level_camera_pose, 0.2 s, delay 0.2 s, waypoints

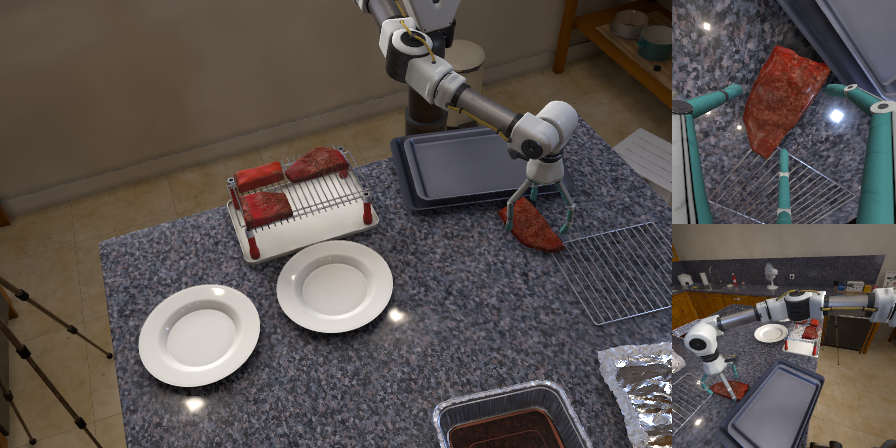R 398 1224 1137, 0 100 0, 93 0 37, 129, tips 0 -71 199, 62 35 199, -62 36 199. Base. Camera 1258, -5 73 68, 100 7 0
R599806534500600500593500537129t500500500i500500500m500500500 B500500500

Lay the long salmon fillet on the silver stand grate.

R599811534500600500593500536103t500516500i488493500m513493500
